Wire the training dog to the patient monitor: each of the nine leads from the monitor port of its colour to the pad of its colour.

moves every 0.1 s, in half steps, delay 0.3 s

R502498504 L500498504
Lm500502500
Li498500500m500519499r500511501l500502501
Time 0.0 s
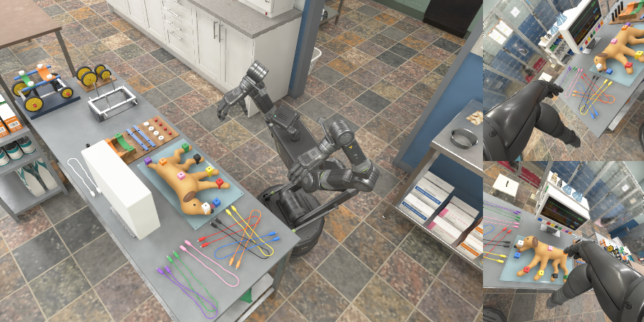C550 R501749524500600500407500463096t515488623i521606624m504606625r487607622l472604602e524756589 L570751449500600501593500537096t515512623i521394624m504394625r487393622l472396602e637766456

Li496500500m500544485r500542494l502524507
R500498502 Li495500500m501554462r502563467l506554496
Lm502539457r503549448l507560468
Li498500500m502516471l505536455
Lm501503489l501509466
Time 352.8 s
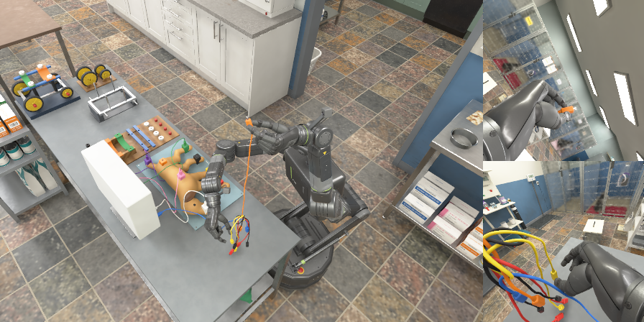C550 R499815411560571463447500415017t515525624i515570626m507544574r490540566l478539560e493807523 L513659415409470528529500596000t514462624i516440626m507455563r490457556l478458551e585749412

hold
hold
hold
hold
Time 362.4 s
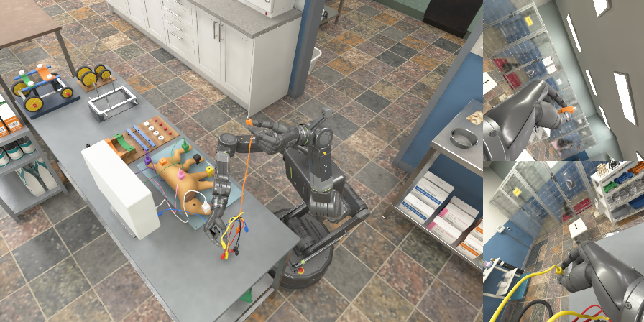C550 R493800397551534421414517451001t512535624i516557625m507545563r490543556l478541551e495797524 L513659415409470528529500596000t514462624i516440626m507455563r490457556l478458551e585749412

hold
hold
hold
hold
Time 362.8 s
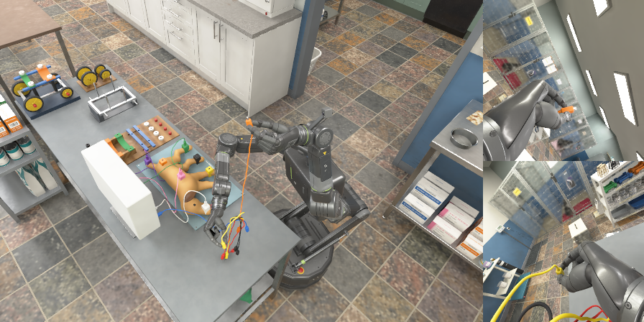C550 R493800397551534421414517451001t512535624i516557625m507545563r490543556l478541551e495797524 L513659415409470528529500596000t514462624i516440626m507455563r490457556l478458551e584749412

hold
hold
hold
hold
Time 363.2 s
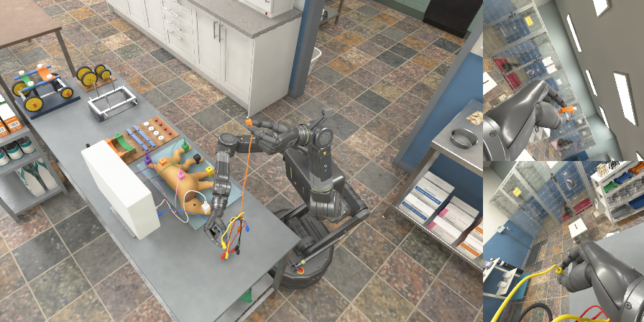C550 R493800397551534421414517451001t512535624i516557625m507545563r490543556l478541551e495797524 L513659415409470528529500596000t514462624i516440626m507455563r490457556l478458551e584749412

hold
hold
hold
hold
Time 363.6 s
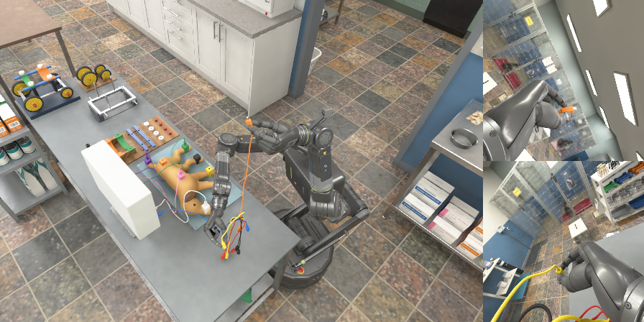C550 R493800397551534421414517451001t512535624i516557625m507545563r490543556l478541551e495797524 L513659415409470528529500596000t514462624i516440626m507455563r490457556l478458551e584749412

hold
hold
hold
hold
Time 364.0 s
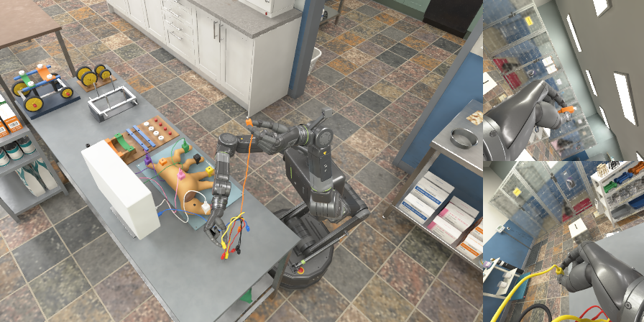C550 R493800397551534421414517451001t512535624i516557625m507545563r490543556l478541551e495797524 L513659415409470528529500596000t514462624i516440626m507455563r490457556l478458551e584749412

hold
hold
R482494531500498500500 L484498537
R462492559500494500500 L466498570
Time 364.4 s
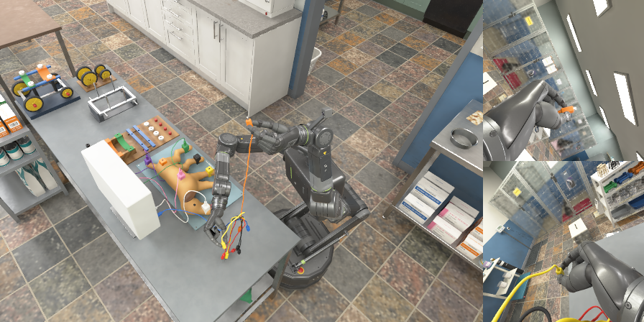C550 R493800397551534421414517451001t512535624i516557625m507545563r490543556l478541551e495797524 L513659415409470528529500596000t514462624i516440626m507455563r490457556l478458551e584749412

R451490575500492500500e484520557 L456496591
R454494571500492500500 L458496587
R464492558498494500500 L466498570
R469498548500494500500 L472502556
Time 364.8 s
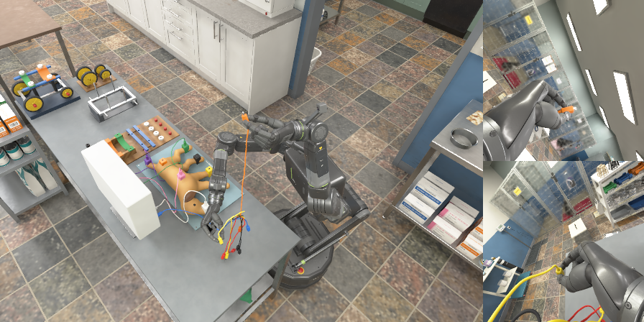C550 R490800401552535422415517450001t512535624i516557625m507545563r490543556l478541551e493798528 L510659420409470528529500596000t514462624i516440626m507455563r490457556l478458551e583748416

R474496538 L477502548
R478496531500496500500 L483500541
R485498523 L490500529
R493498516 L495500518
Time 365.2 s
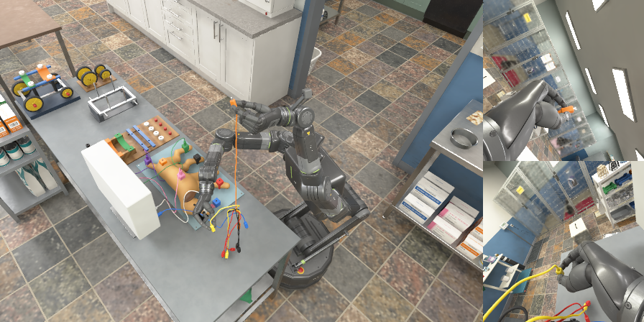C550 R481799415556534425418516446001t512535624i516557625m507545563r490543556l478541551e491802538 L501660436409470528529500596000t514462624i516440626m507455563r490457556l478458551e579746426

R500500506 L499508508
R504504500 L502514502e496510476
R504510496 L504524498e495516460
R506514496 L504530498e493520456
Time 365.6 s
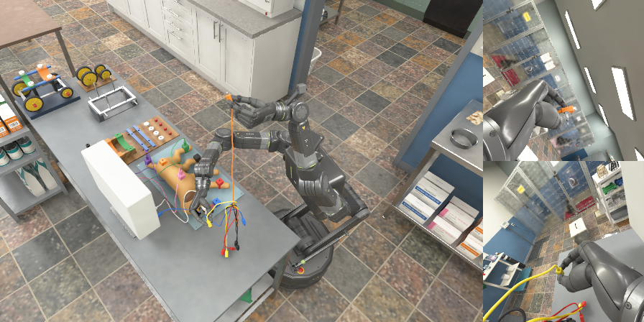C550 R478799419557534425418516445001t512535624i516557625m507545563r490543556l478541551e490804541 L499660442409470528529500596000t514462624i516440626m507455563r490457556l478458551e577745431

R509520491502500502500 L506540494
R511526485504500504500 L511548489
R519534477506498506500 L519560479
R522540469508500507500 L526570470
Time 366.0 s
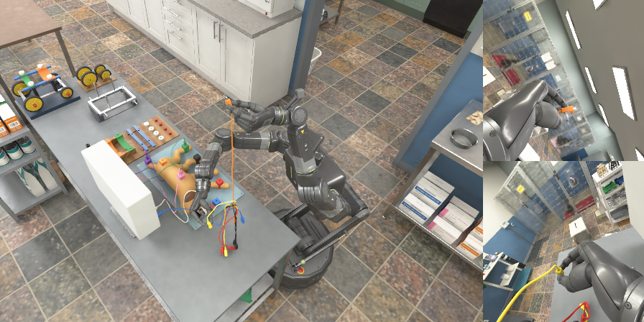C550 R478801419557534425418516445001t512535624i516557625m507545563r490543556l478541551e490805541 L499666442409470528529500596000t514462624i516440626m507455563r490457556l478458551e576748425

R526548462511500509500 L532580462e504556410
R527548460513500511500 L535584460e512562409
R530548462513500509500 L535586460e517564415
R530544464513500509500 L537586459e521566420
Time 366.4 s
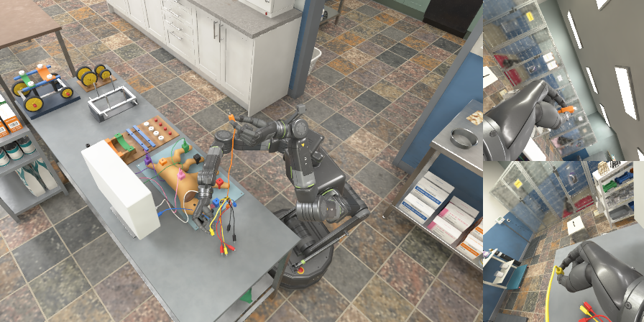C550 R481809414556540427418516445001t512535624i516557625m507545563r490543556l478541551e490806538 L502679437409470527529500596000t514462624i516440626m507455563r490457556l478458551e574756411

R532542466513502509500 L537588459e525568424
R534540466510502507500 L537590458e533568428
R536540466510504507500 L541590455e542572429
R536540466510506507500 L543590453e552576431
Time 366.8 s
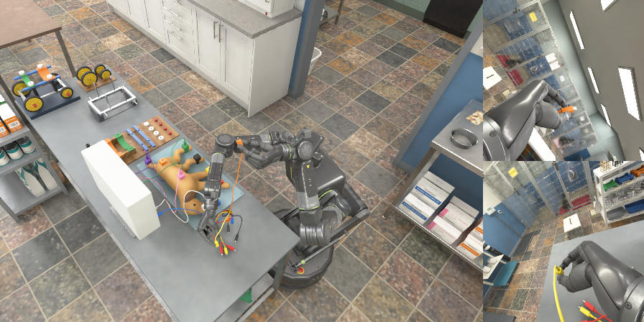C550 R486820406553550432417515446001t512535624i516557625m507545563r490543556l478541551e492805531 L509697428409470528529500596000t514462624i516440626m507455563r490457556l478458551e578768394

R530530472508506507500 L538576461
R525524478506504506500 L530560470
R519518485504504504500 L525548476
R517516487504504504500 L523546478
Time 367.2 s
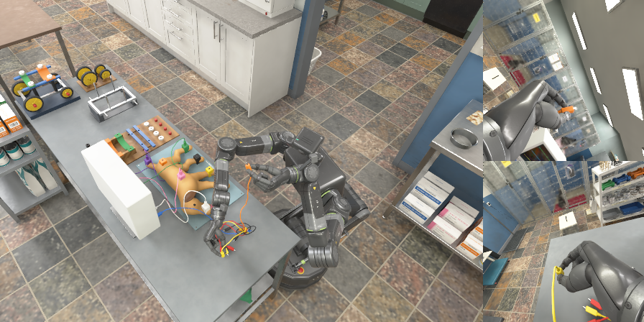C550 R493828399548557434415515450001t512535624i516557625m507545563r490543556l478541551e494803523 L517715418409470527529500596000t514462624i516440626m507455563r490457556l478458551e586782379

R517514487504504504500 L525546476
R517514485504504504500 L526548474e554546470
R517514487504504504500e512492475 L526548472e560542472
R515514487504502504500 L528550472
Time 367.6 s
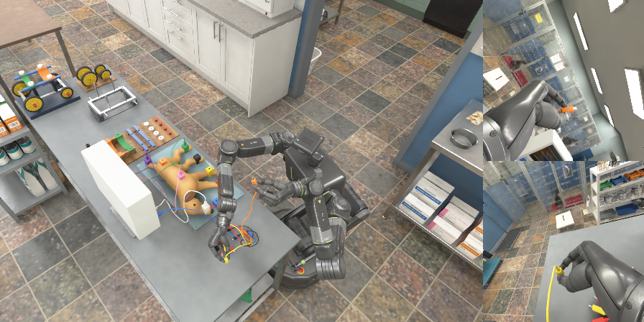C550 R497833395545561435413514453001t512535624i516557625m507545563r490543556l478541551e496802518 L522726413409470528529500596000t514462624i516440626m507455563r490457556l478458551e594792372

R515512487506502504500 L536564464
R515518489508502503500 L545580451
R513516489508502505500 L553590444
R510512493506502506500 L553584448
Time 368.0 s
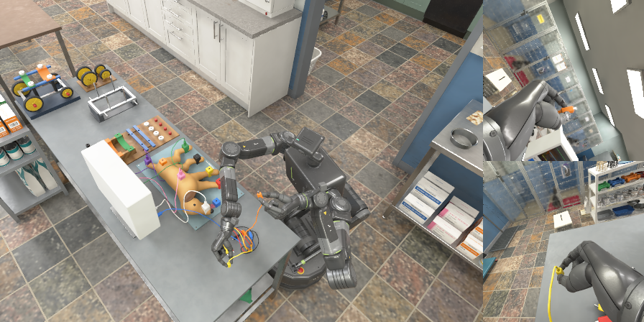C550 R499836392542564436412513455001t512535624i516557625m507545563r490543556l478541551e498801514 L528736406409470528529500596000t514462624i516440626m507455563r490457556l478458551e605800367

R506506500504500504500 L538560465
R502502504502500502500 L523536480
R500500504502500502500 L513522489
R500502500 L511520489
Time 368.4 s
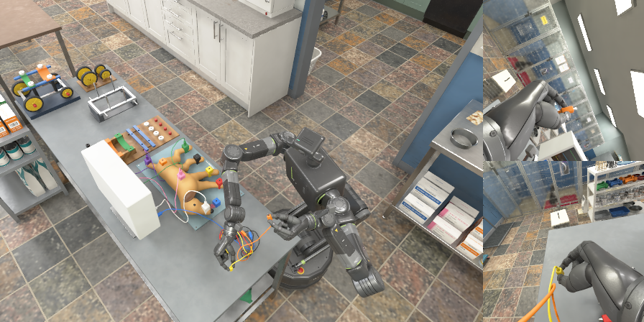C550 R502840389539569439411512457001t512535624i516557625m507545563r490543556l478541551e500800509 L538754395409470527529500596000t514462624i516440626m507455563r490457556l478458551e634812366

R502500500502500500500 L513520489498500498500e556490522
R504500500502500500500 L517520487e554494523
R504498502502500502500 L517520487500500500500e545504519
R502500502e504500496 L521526483e537532518
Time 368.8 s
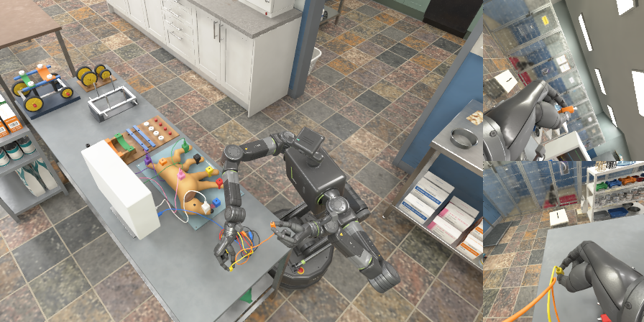C550 R502841389538570440410512457001t512535624i516557625m507545563r490543556l478541551e501800508 L540759392409470528529500596000t514462624i516440626m507455563r490457556l478458551e649811371

R502500500502500504500e507498490 L534548468e560554534
R504504500504500504500e507506486 L549576449e588576556
R506504500506500504500e505514488 L562598434e597596576
Re503514490 L558588440502502500500e577590571
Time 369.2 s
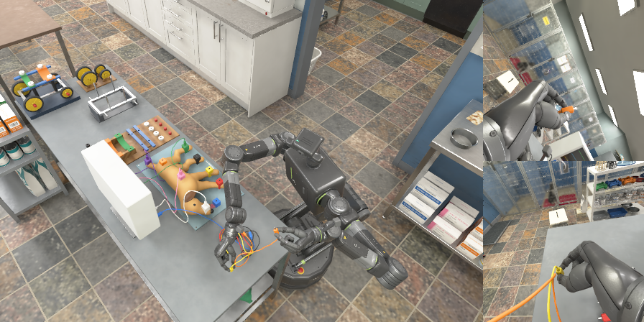C550 R502841389538571441410512457001t512535624i516557625m507545563r490543556l478541551e501800508 L544763389409470528529500596000t514462624i516440626m507455563r490457556l478458551e658812375

R500498502502500502500 L530546470
L508516493
hold
hold
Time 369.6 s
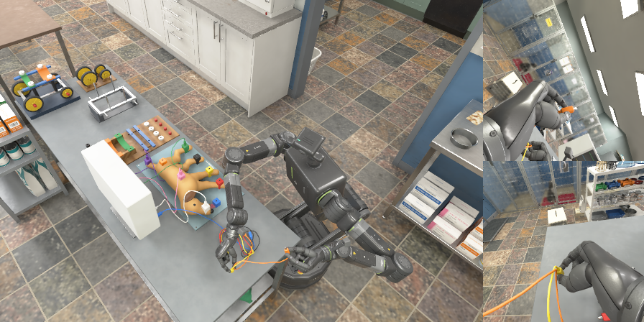C550 R503842388536574443410512458001t512535624i516557625m507545563r490543556l478541551e502802506 L554778378409469528529500596000t514462624i516440626m507455563r490457556l478458551e674827387

R502518498e500526494
R500542496e499550492
R498558496e499554490
R496552498
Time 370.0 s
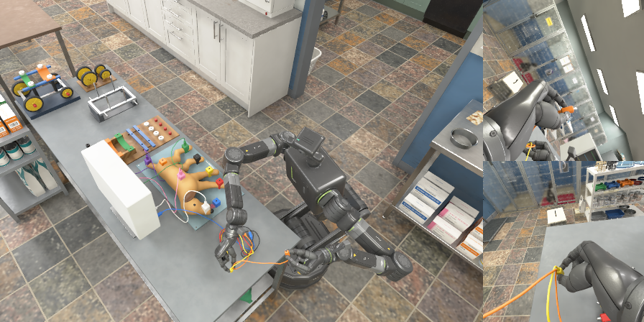C550 R502842389536574444410511458001t512535624i516557625m507545563r490543556l478541551e502802506 L555781377409470528530500596000t514462624i516440626m507455563r490457556l478458551e675829389

R498534500
R500510502
hold
hold
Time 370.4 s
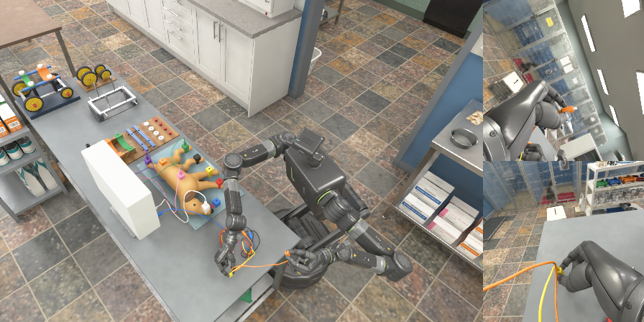C550 R502852388536575444410512458001t512535624i516557625m507545563r490543556l478541551e501811505 L555781377409470528529500596000t514462624i516440626m507455563r490457556l478458551e675829389

hold
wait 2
R498496502t502510497i501490497
R498498502t501500500i500499500
Rt500499500i500501500
